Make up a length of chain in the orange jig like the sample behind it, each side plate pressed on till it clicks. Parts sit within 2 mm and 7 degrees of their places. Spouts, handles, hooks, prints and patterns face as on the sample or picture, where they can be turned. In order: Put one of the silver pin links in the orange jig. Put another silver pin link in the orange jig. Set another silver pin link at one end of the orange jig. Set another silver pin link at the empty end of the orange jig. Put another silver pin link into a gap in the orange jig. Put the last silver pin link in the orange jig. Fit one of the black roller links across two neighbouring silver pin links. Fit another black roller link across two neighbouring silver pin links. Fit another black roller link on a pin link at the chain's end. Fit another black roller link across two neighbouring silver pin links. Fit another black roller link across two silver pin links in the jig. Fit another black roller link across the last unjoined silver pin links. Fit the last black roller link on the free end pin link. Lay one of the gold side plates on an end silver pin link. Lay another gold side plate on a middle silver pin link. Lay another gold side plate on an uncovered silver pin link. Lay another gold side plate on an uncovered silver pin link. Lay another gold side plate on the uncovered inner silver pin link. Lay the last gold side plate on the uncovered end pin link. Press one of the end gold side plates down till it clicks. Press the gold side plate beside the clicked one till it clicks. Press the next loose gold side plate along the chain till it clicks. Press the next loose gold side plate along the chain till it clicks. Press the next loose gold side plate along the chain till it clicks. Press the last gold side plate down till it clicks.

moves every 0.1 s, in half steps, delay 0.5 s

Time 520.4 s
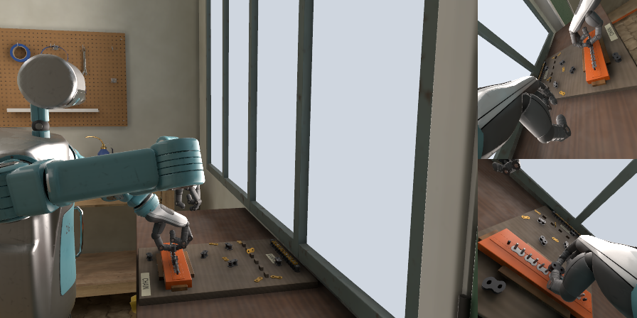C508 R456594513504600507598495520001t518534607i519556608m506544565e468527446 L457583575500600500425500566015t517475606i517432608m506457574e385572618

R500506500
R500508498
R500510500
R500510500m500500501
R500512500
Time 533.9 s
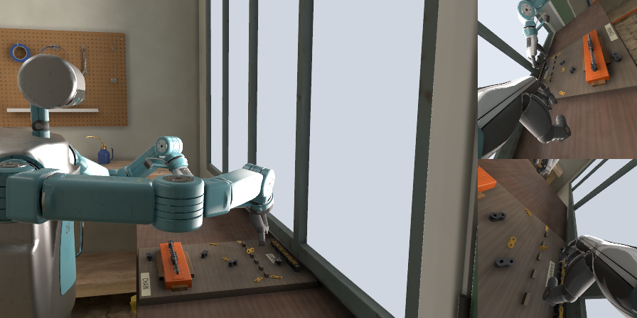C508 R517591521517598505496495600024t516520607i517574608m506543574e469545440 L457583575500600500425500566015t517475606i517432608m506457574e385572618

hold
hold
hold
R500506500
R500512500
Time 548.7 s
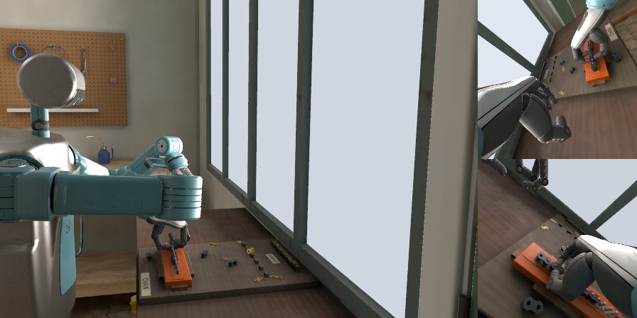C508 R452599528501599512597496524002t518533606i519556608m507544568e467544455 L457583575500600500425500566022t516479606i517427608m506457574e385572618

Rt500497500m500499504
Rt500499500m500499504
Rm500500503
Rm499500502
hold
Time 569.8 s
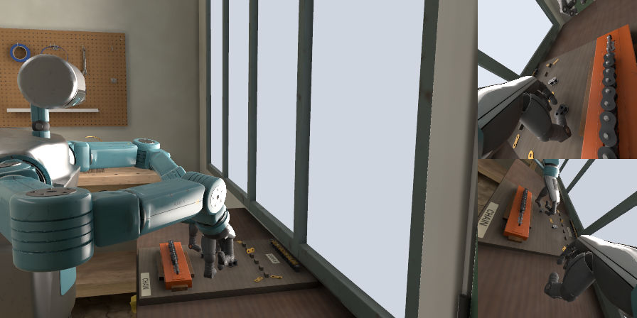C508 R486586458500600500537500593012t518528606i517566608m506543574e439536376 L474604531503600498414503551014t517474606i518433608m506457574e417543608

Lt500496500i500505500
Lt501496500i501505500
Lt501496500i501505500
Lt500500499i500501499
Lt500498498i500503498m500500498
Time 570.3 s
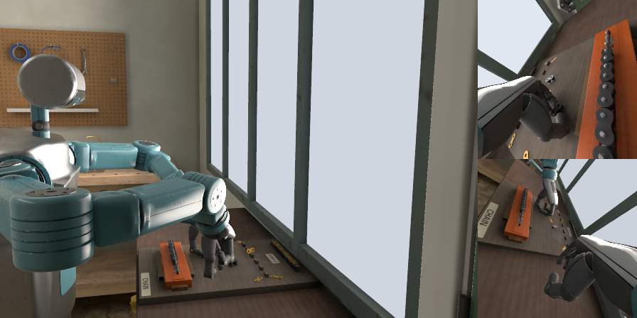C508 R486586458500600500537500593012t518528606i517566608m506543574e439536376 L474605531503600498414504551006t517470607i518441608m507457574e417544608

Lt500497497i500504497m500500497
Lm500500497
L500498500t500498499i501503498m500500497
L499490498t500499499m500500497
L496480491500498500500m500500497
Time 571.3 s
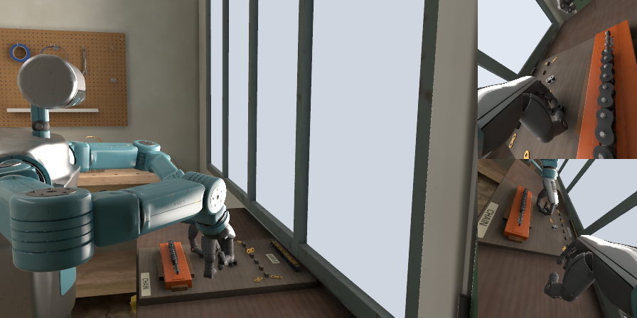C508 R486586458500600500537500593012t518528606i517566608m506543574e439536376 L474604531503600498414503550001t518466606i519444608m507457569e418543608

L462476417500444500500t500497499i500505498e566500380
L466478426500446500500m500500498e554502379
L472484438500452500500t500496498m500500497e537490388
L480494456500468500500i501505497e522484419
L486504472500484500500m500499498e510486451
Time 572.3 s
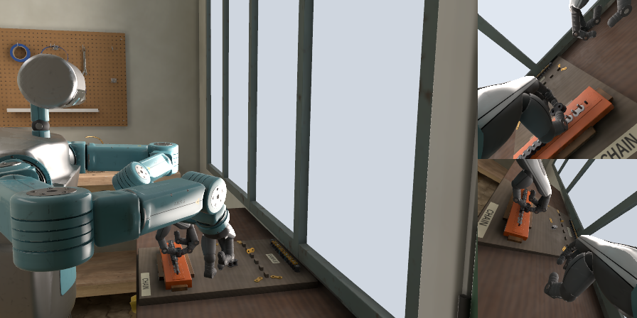C508 R486586458500600500537500593012t518528606i517566608m506543574e439536376 L459593499504600500402504478001t518466607i519445608m507455564e440540566

L500502500496502499500
L500506500490504498500
L500506502490504498500
L500506502
L500506500
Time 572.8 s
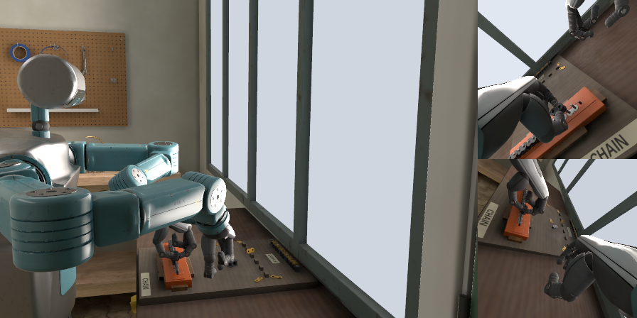C508 R486586458500600500537500593012t518528606i517566608m506543574e439536376 L459593498504600499403504478002t518466607i519445608m507455563e440540565

L500506498
L500506498
L500508500
L500510500
L500512500
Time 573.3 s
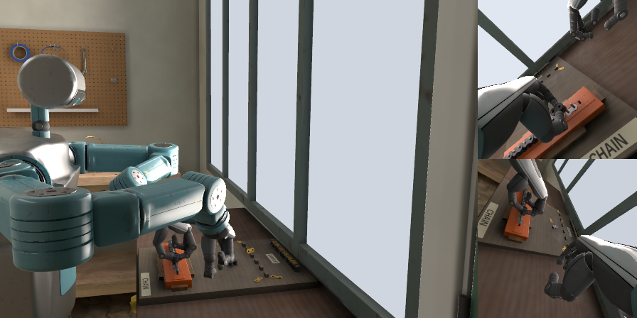C508 R486586458500600500537500593012t518528606i517566608m506543574e439536376 L459595498505600494402504480002t518466607i519445608m507455563e439542569

L500512500
L500512500
L500510500
hold
hold
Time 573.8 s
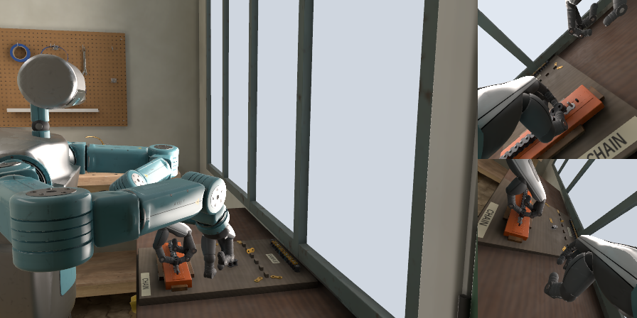C508 R486586458500600500537500593012t518528606i517566608m506543574e439536376 L459597498505600494402504480002t518466607i519445608m507455563e439543568

Lt500497498
Lt500498499i501503499
Lt500501500i500499500
hold
Lt500502500i499498500
Lt500503500i499498500
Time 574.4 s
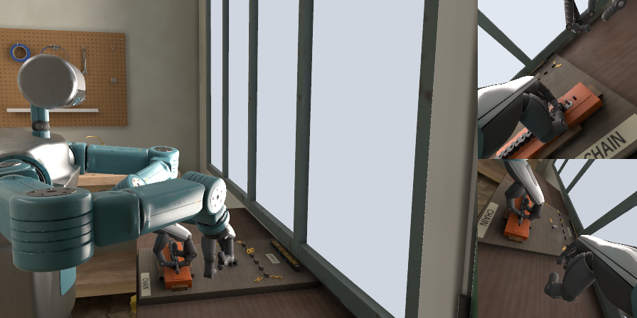C508 R486586458500600500537500593012t518528606i517566608m506543574e439536376 L459599498505600494402504480002t518466607i519445608m507455563e439544568

Lt500504500i500497500
Lt499508500i499490499m500501505
Lt499510501i499487499m500501506
Lt499505500i499490499m500500506
Lm500500506
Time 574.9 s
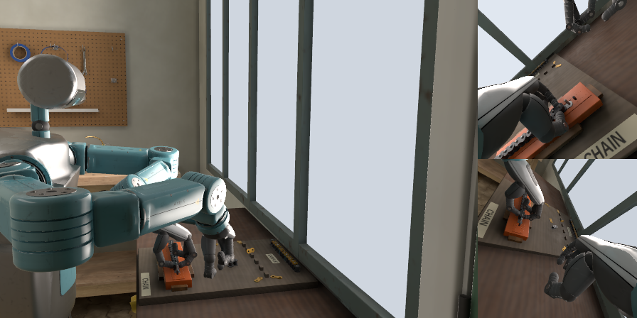C508 R486586458500600500537500593012t518528606i517566608m506543574e439536376 L459599498505600494402504480006t518469607i518442609m507455563e439544568

Lt500499499m499501505
hold
Lm500500502
hold
L500494500
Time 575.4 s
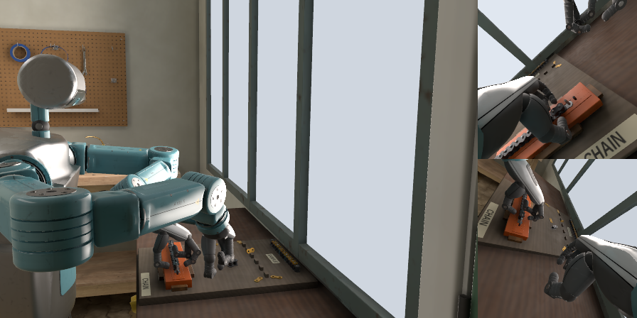C508 R486586458500600500537500593012t518528606i517566608m506543574e439536376 L459599498505600494402504480020t517478607i517429607m507456571e439544568

L500482500
L507470504500504500500
L520460511500508500500
L531464516500522500500e491468539
L542480520502540500500e484474560
L551492527504552501500e477484569
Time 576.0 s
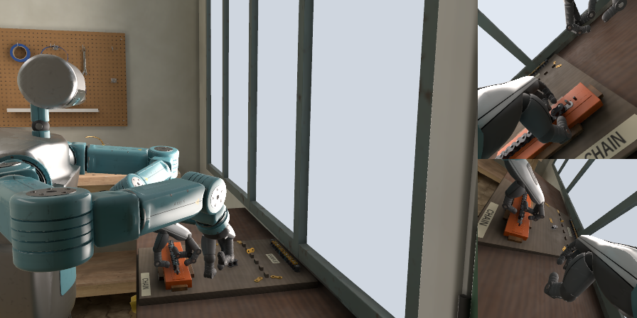C508 R486586458500600500537500593012t518528606i517566608m506543574e439536376 L459597498505600494402504480020t517477606i517429607m506456574e439543568

L557498530504554501500e474492566
L560500531502556499500e474496557
L562500531502556499500
L562502531502556499500
L562500531502556499500
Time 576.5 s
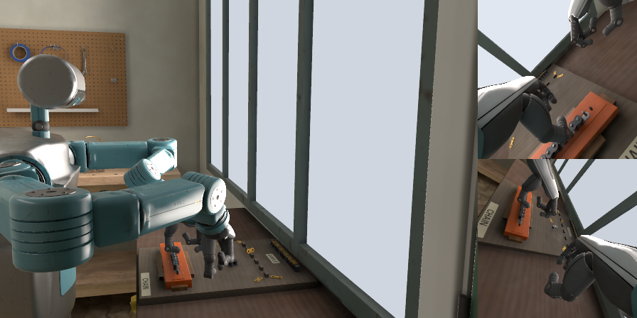C508 R486586458500600500537500593012t518528606i517566608m506543574e439536376 L468591502503600495400503507020t517477606i517429607m506456574e436537580

L557504528503556497500
L548506524503554497500
L535518517501540496500
L526532512500520498500
L517536508
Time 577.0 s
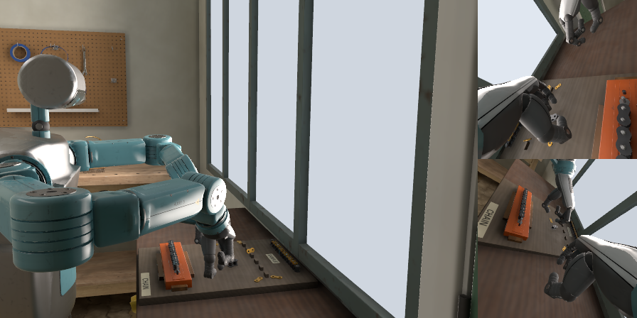C508 R486586458500600500537500593012t518528606i517566608m506543574e439536376 L486591512501600497419503559020t517477606i517429607m506456574e431537591

L507532504e501510494
L502522500
hold
hold
hold
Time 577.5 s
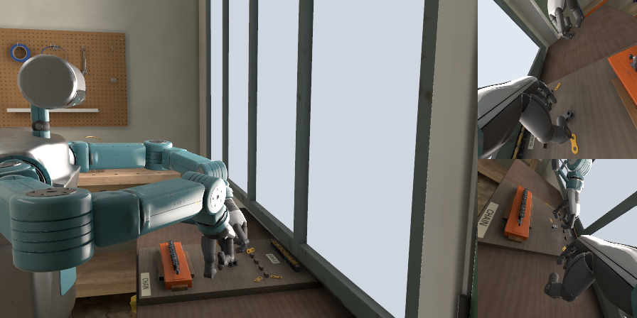C508 R486586458500600500537500593012t518528606i517566608m506543574e439536376 L494596515502600497435503576020t517477606i517429607m506456574e431542590

L500502502
L500510500t500495500i500505500
L500520500500502500500
L500526500i500505500
L500524500i501505500
L500514500t501499500i501505500
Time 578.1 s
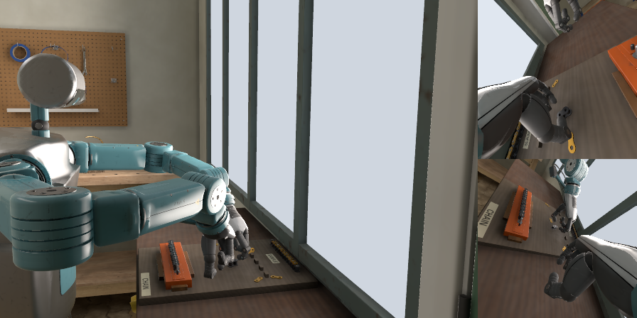C508 R486586458500600500537500593012t518528606i517566608m506543574e439536376 L494599515502600497435503576020t517477606i517429607m506456574e431543590

Lt501498500i501505500
Lt500497500i500505500
Lt500496500i500505500
Lt500496500i500505500
Lt500496500i500505500
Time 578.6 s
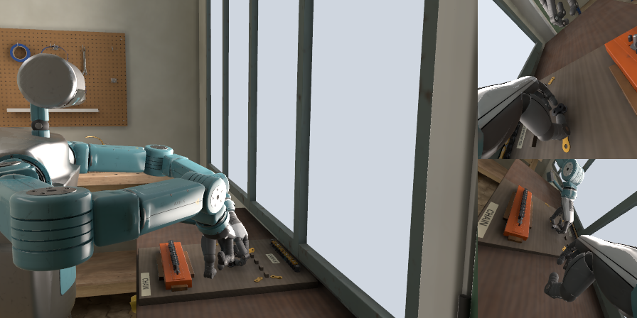C508 R486586458500600500537500593012t518528606i517566608m506543574e439536376 L494604515502600497436503576011t517472606i518436608m506456574e431546589

Lt500497500i501505500
Lt500501499i500501499
Lt501498498i501502498m500500498
Lt501497497i501503497m500500497
Lm500500497
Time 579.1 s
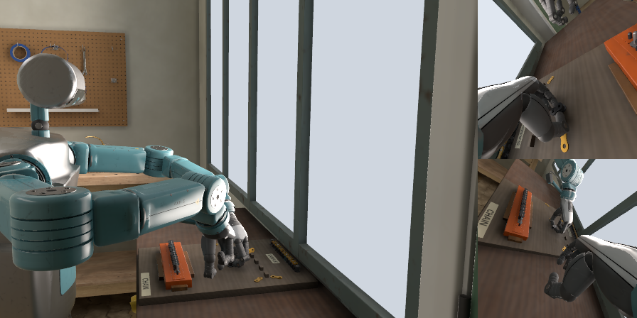C508 R486586458500600500537500593012t518528606i517566608m506543574e439536376 L494605515502600497436503576002t517467607i518444608m506456574e431546589

Lt500496499i501505498m500500497
L500498498m500500497
L497488497i500505498m500500497
L489478493500496500500m500500497
L477474484500480500500
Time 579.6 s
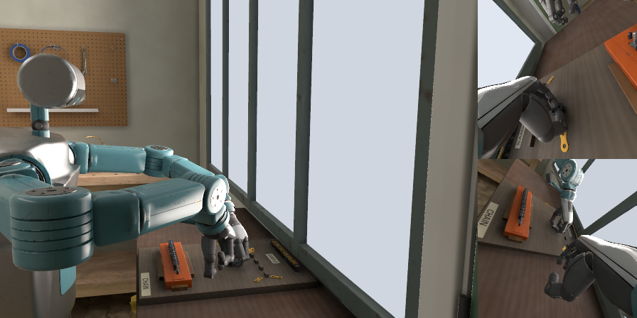C508 R486586458500600500537500593012t518528606i517566608m506543574e439536376 L494605515502600497436503576001t518466606i519444608m507456571e431546589

L465478473500462500500m500500497
L451480464500450500500
L443480455498442500500m500500497
L437480452498438500500
L438478450496438499500e526494444
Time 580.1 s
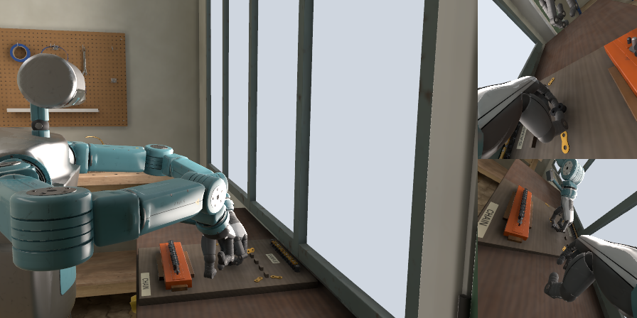C508 R486586458500600500537500593012t518528606i517566608m506543574e439536376 L492602514502600497433503575001t518466607i519444608m507456567e431543590

L438480450496438499500e529492429
L439480452498438500500
L442482457500440500500
L449488463500444500500
L461498472500460500500
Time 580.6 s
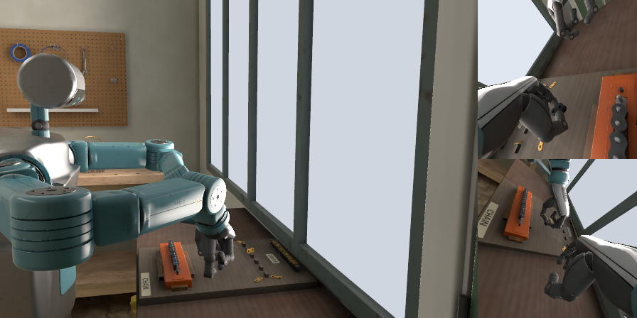C508 R486586458500600500537500593012t518528606i517566608m506543574e439536376 L476596502504600498404504529001t518466607i519444608m507456563e435540583

L474506481500480500500
L488508491
L497508497502498500500
hold
hold
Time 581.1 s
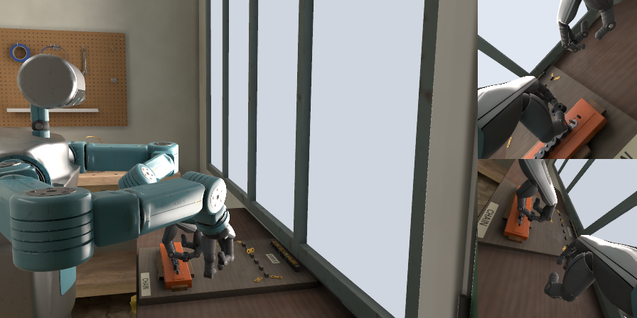C508 R486586458500600500537500593012t518528606i517566608m506543574e439536376 L463592492506600498402506483001t518466607i519444608m507456563e440541561

hold
L500500500496502501500
L500502500488506499500
L500504500488506499500e498502526
L500504500492504500500
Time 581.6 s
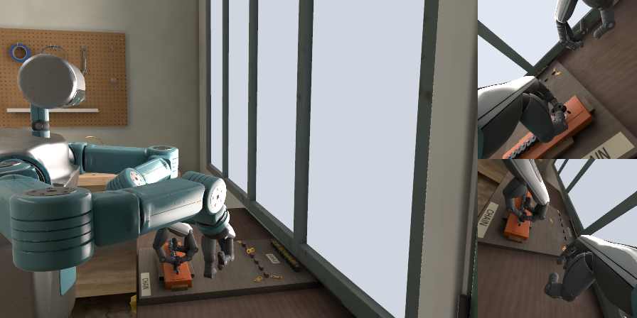C508 R486586458500600500537500593012t518528606i517566608m506543574e439536376 L461594491506600500403506477001t518466607i519444608m507456563e441542558

L500504498
L500506498500500500500
L500508500
L500510500
L500512500
